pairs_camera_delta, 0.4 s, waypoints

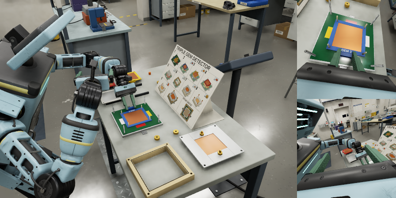R -207 -101 937, -9 -45 89, 99 -9 6, 110. L -95 43 1261, 31 93 -17, -92 25 -30, 33. Base. Camera 749, -5 -84 -54

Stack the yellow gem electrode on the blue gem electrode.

R: position x=+0 y=+0 z=+0 | L: position x=+0 y=-3 z=-2 rotation rx=+0.0 ry=+0.0 rz=-0.1 grip=+13 | base forward=+0 left=+0 turn_left=+0.0
